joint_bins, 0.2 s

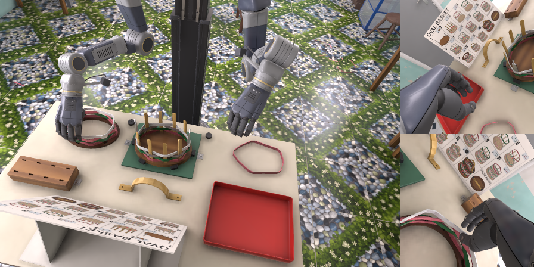R joints 95 -5 -70 99 19 -62 -47, 460 -282 65, 11 -10 -99, 96 26 8, 10, tips 15 35 124, 21 59 125, 4 59 125, -13 60 121, -28 62 109. L joints 49 20 -33 115 37 -100 -28, 434 238 217, 0 0 -100, -86 50 0, 17, tips 15 -31 124, 21 -63 126, 4 -63 125, -13 -64 121, -27 -66 109. Torso joints 660. Base. Camera 977 170 813, -63 -5 -77, -16 98 7

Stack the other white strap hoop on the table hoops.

122 146 120 143 131 114 155 45 128 128 128 128 128 128 128 128 128 128 128 128 128 128 128 128 128 128 128 128 128 128 46 128 128 128 128 128 128 128 128 128 128 128 128 128 128 128 128 128 128 128
